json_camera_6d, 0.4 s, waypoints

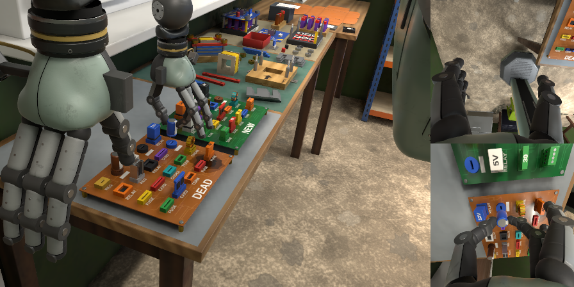R -93 -52 869, -5 87 50, 92 23 -31, 15, tips 0 -17 144, 23 78 145, 0 16 146, -23 80 145. L -130 45 405, -8 86 51, 36 -45 82, 126, tips 0 76 145, 23 -74 147, 0 -74 147, -23 -74 147. Base. Camera 471, 8 -86 -51
{"right": {"position": [-0.093, -0.052, 0.869], "rotation": [0.382, -0.441, 0.812, 0.923, 0.231, -0.308], "gripper": 0.015, "thumb": [0.000, -0.017, 0.144], "index": [0.023, 0.078, 0.145], "middle": [0.000, 0.016, 0.146], "ring": [-0.023, 0.080, 0.145]}, "left": {"position": [-0.130, 0.045, 0.405], "rotation": [-0.932, -0.243, 0.270, 0.355, -0.451, 0.819], "gripper": 0.126, "thumb": [0.000, 0.076, 0.145], "index": [0.023, -0.074, 0.147], "middle": [0.000, -0.074, 0.147], "ring": [-0.023, -0.074, 0.147]}, "base": [0.000, 0.000, 0.000]}

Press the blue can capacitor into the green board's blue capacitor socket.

{"right": {"position": [-0.095, -0.091, 0.899], "rotation": [0.381, -0.445, 0.810, 0.924, 0.212, -0.318], "gripper": 0.000, "thumb": [0.000, -0.002, 0.138], "index": [0.023, 0.077, 0.145], "middle": [0.000, -0.008, 0.135], "ring": [-0.023, 0.078, 0.145]}, "left": {"position": [-0.131, 0.046, 0.406], "rotation": [-0.932, -0.243, 0.270, 0.355, -0.450, 0.819], "gripper": 0.126, "thumb": [0.000, 0.076, 0.145], "index": [0.023, -0.074, 0.147], "middle": [0.000, -0.074, 0.147], "ring": [-0.023, -0.074, 0.147]}, "base": [0.000, 0.000, 0.000]}
